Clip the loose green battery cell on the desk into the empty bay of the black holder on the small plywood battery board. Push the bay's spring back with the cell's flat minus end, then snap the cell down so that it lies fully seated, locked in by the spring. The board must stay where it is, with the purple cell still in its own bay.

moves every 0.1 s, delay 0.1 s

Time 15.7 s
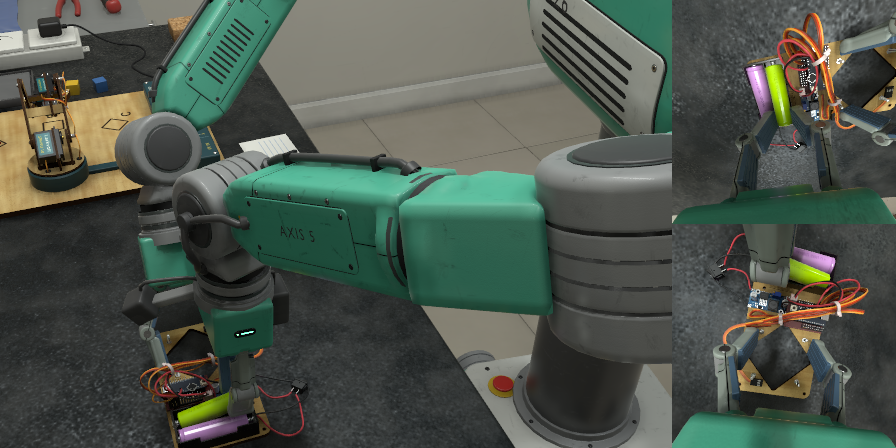C536 R460650396516586453406499466065e497563481 L472645379494600497465501594018e535561330

L498499500500500500514
L498499500500500500509
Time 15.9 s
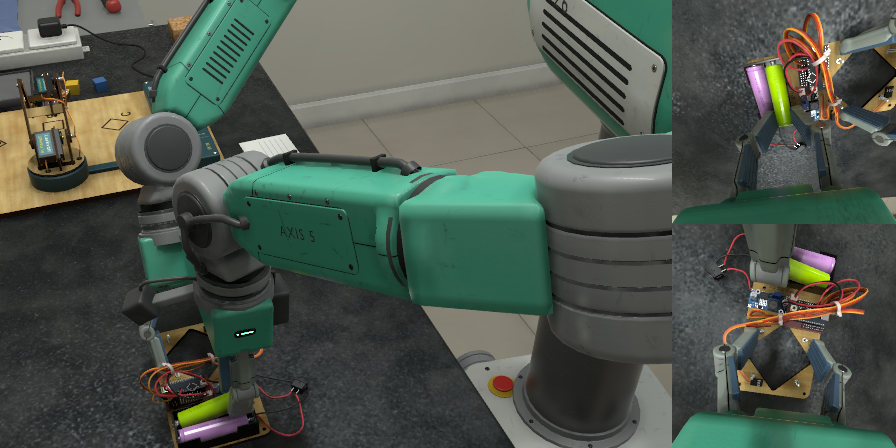C536 R460650396516586453406499466065e497563482 L472645380494600497464501593018e535561330

hold
hold
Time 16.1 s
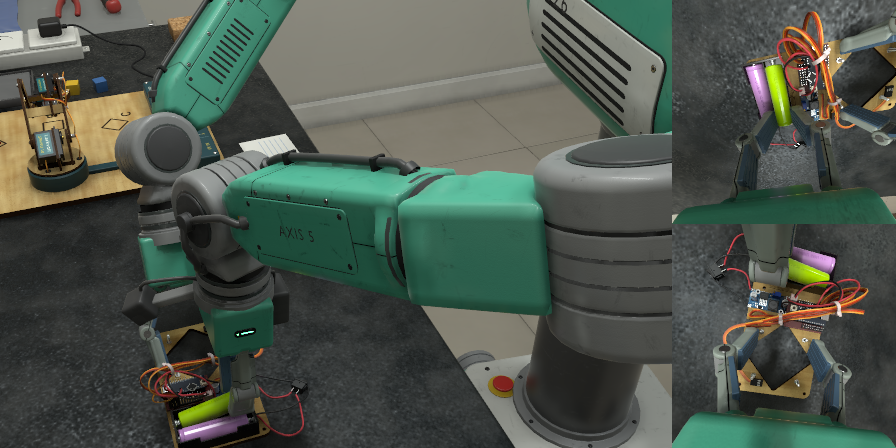C536 R460650396516586453406499466065e497563482 L472645380494600497465501594018e535561330

hold
hold
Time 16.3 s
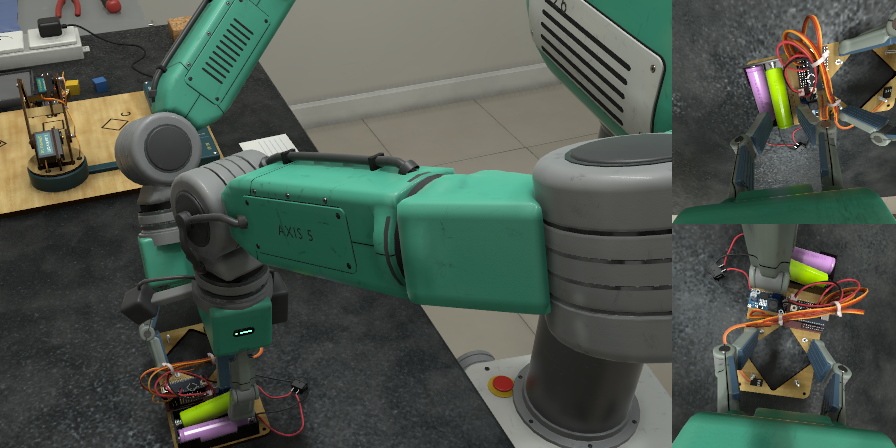C536 R460650396517586453406500466065e496562482 L472645379494600497464501593027e535561330

L500499501500500501500
L501497501499500503500
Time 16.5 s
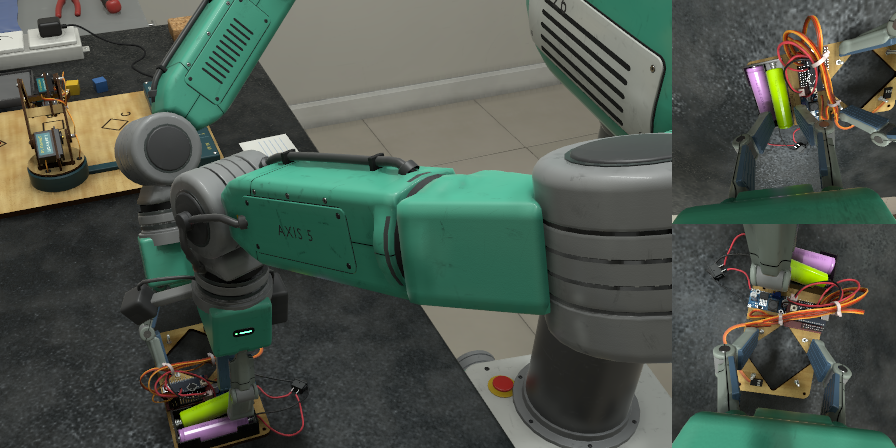C536 R460650396517586453406500466065e496562482 L472645379494600497464501593027e535561330

L503494501497500507500
L506489502496500511500
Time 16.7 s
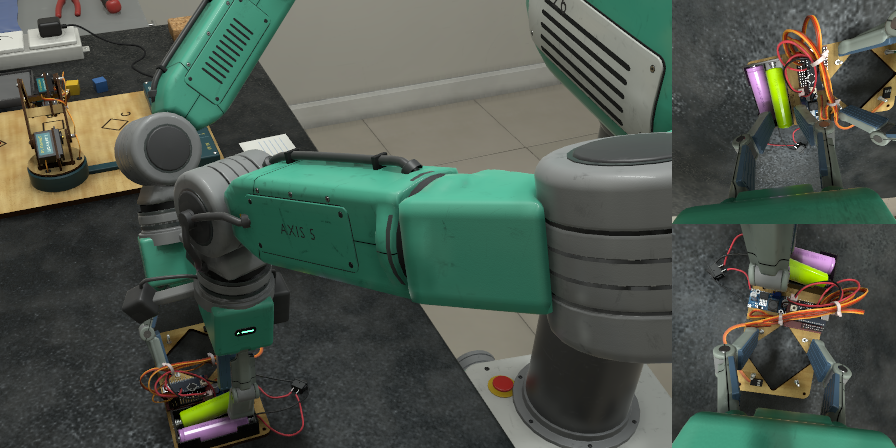C536 R460650396517586453406500466065e497562482 L472645380492600497464500593027e536561330

L508487504495501514500e511490491
L508490503494501516500e510493492
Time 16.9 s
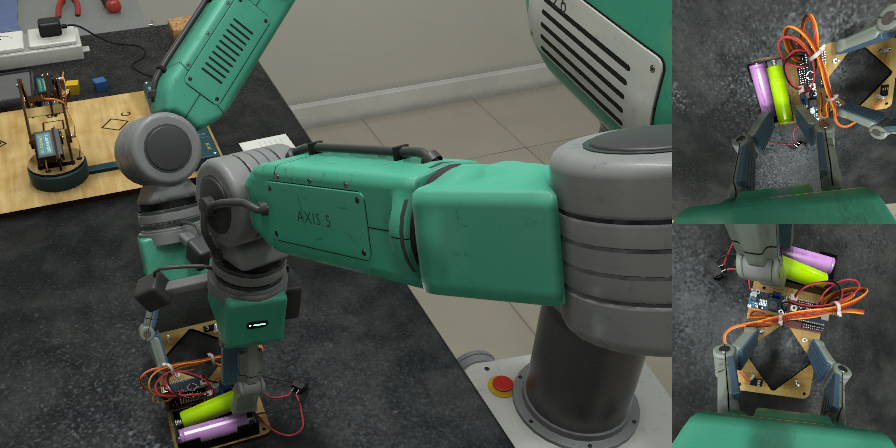C536 R460650396517586453406500466065e496562482 L474642380482598493464500593027e539557327

L507495503494501516500e508497493
L505499503496501513500e504499497
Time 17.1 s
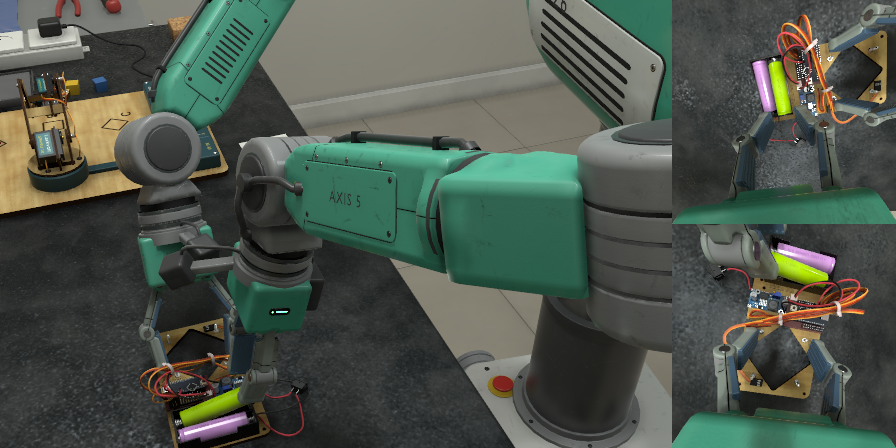C536 R460650396517586453406500466065e496563482 L475640381470595489465500594027e541556326

L503500502497501509473e502501498
L500501501
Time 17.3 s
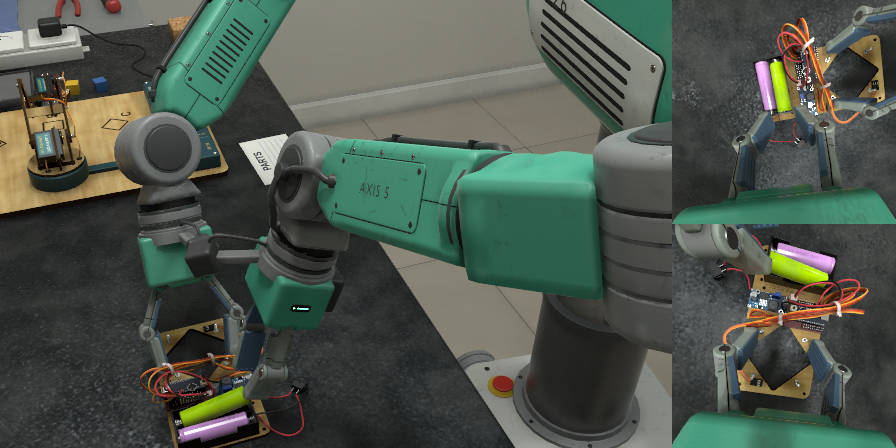C536 R460650396517586453406500466065e496563482 L476640381464592487466500594027e541556326

L499503500
L498504500
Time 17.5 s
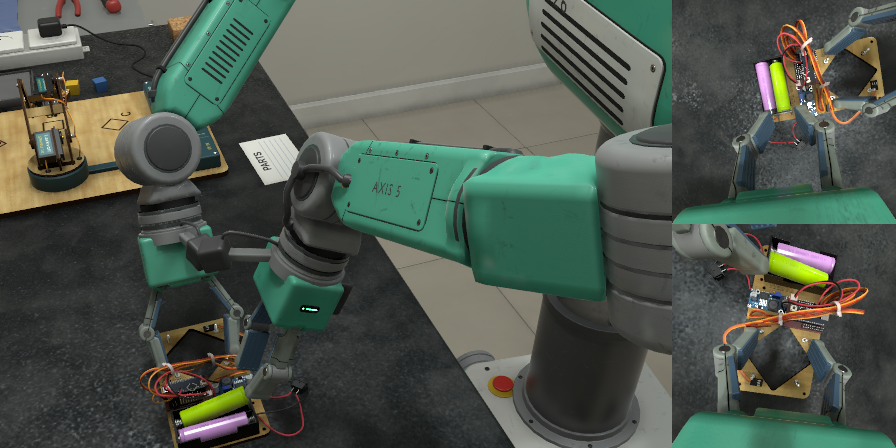C536 R460650396517586453406500466065e496563482 L477640381460590486466500594027e541556325

L498504500
L498504500
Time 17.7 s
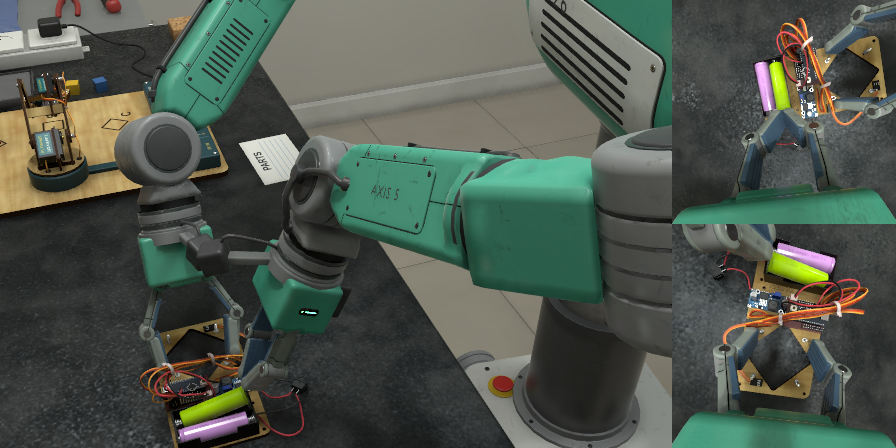C536 R460650396517586453406500466065e496563482 L476641381460591486466500594000e541557326

L498504500
L497504499
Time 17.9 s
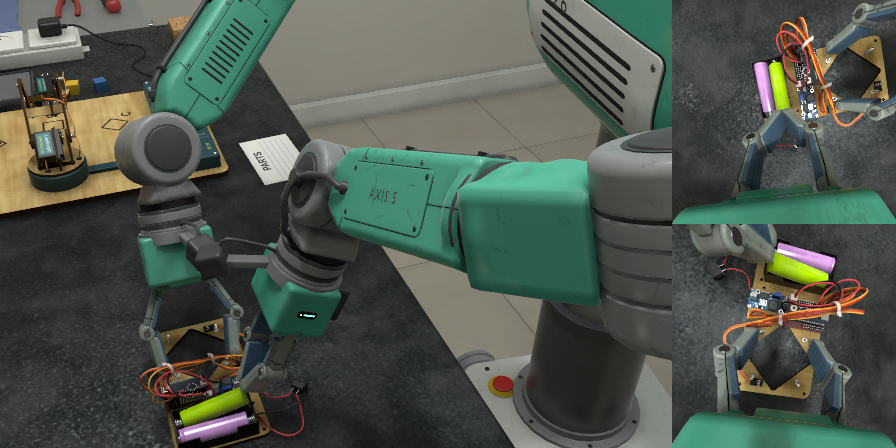C536 R460650396517586453406500466065e497563482 L476642381460591486466500594000e540557326

L497503499
L496503499
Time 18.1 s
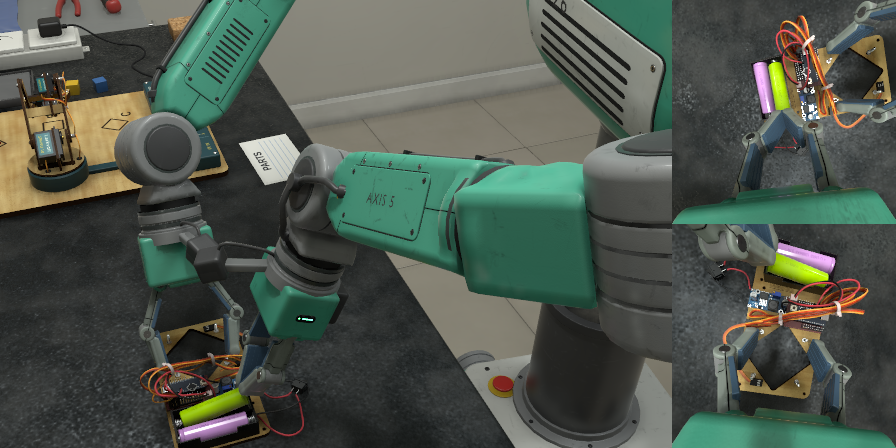C536 R460650396517586453406500466065e496563482 L475643381460591486466500594000e540558326

L495503499
L493504498
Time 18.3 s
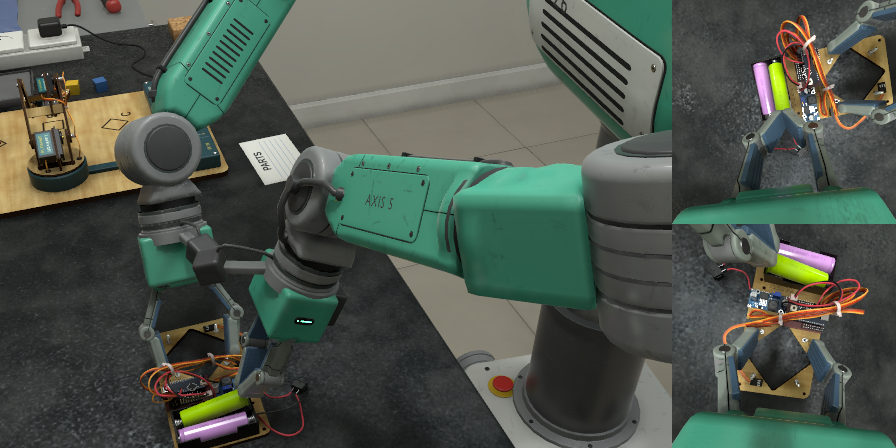C536 R460650396516586453406499466065e496563481 L475643381460591486466500594000e540558326

L491505497
L492506498
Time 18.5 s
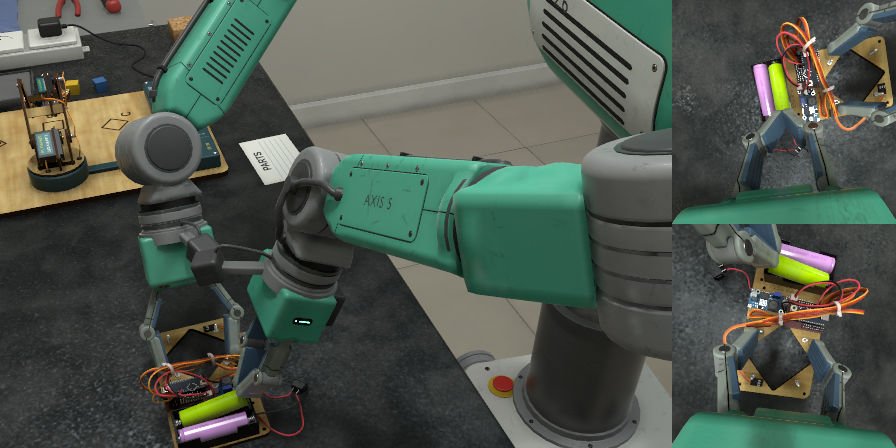C536 R460650396516586453406499466065e497563482 L474644380460591486466500594000e539558327

L495503499
L495503499
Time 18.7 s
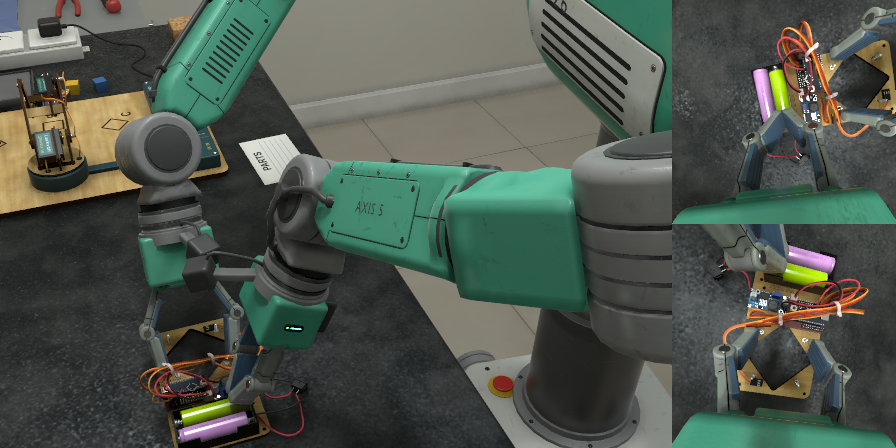C536 R460650396516586453406499466065e497563482 L473645380460591486466500594000e539558327

L494504498
hold
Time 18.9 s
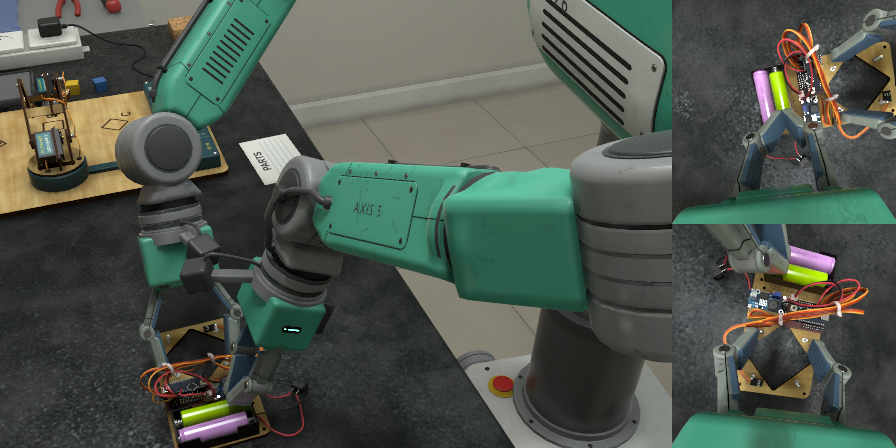C536 R460650396516586453406499466065e496563482 L473645380460591486466500594000e539558327

hold
hold
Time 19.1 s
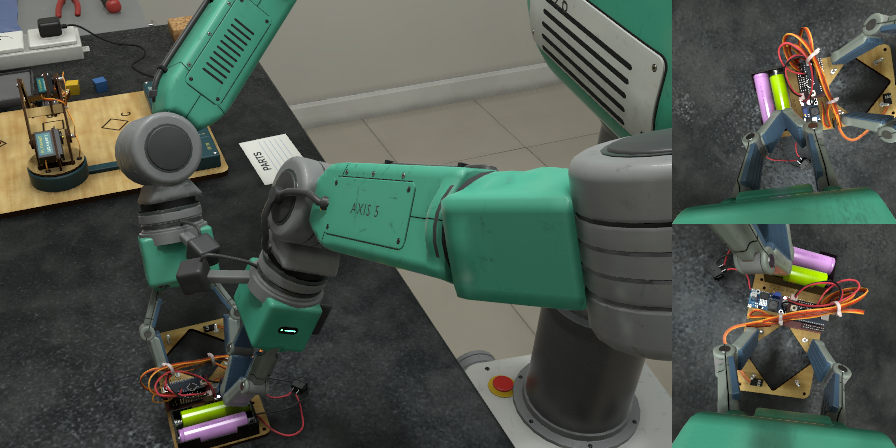C536 R460650396516586452406499466065e496563481 L472645379460591486466500594000e539558327

R502505501 L499497500
R502495501501500499520 L501489501e504497497
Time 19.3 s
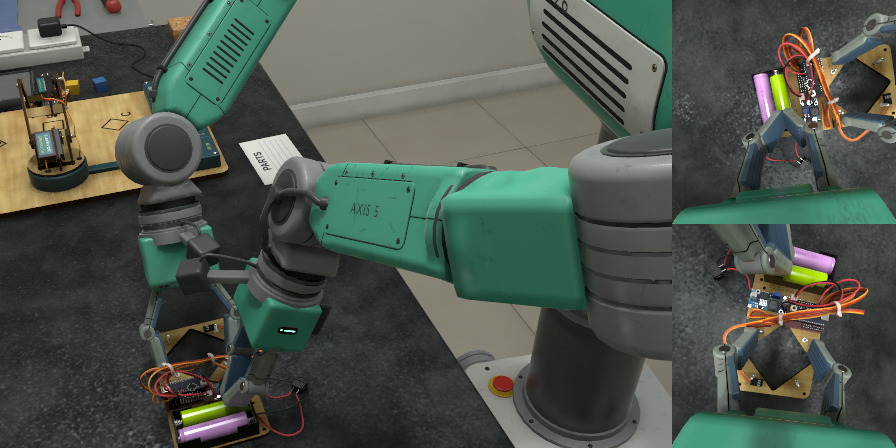C536 R460650396516586452406499466065e496563481 L472645379460591486466500594000e539558327

R501482504 L506475503e508490495
R499467509 L511462505500499500540e510483495
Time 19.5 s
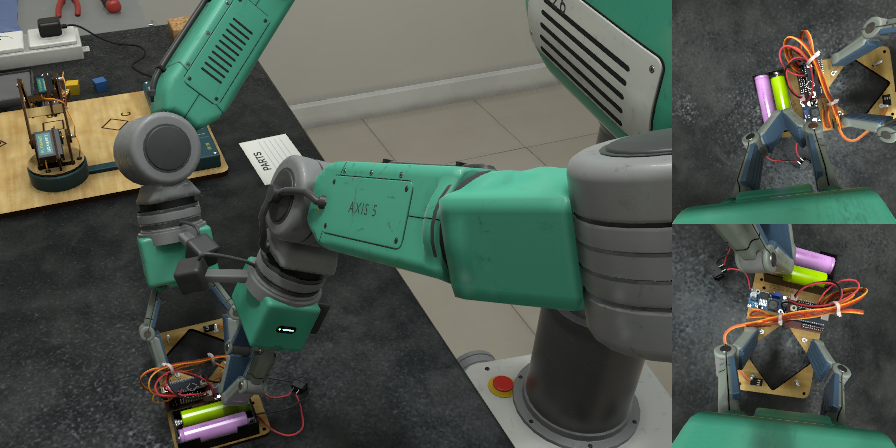C536 R460650396517587453406500466064e497562481 L472644379460591486466500594000e540558327

R497455514 L512456506500500501540e511478497
R497454516 L511459506500500500540e511480497
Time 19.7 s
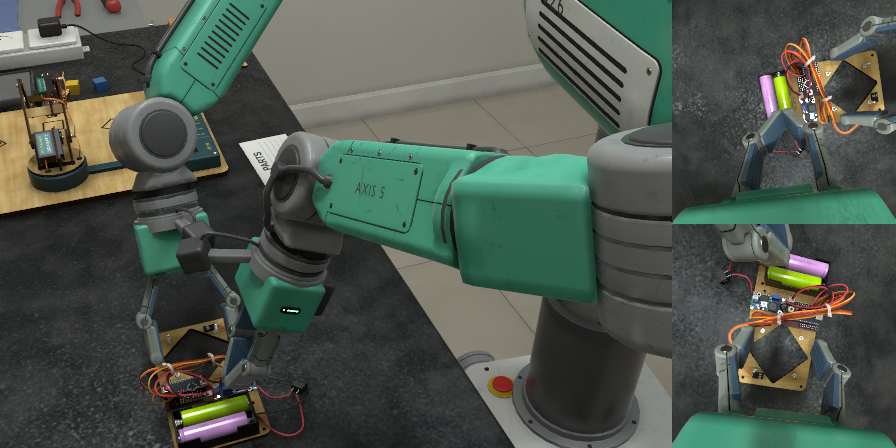C536 R459644398517587453406500466068e497556483 L473637380460591486466500594000e542554326

R498463513 L509468504500500500540e509486498
R498474509 L506478503500500500540e506492498
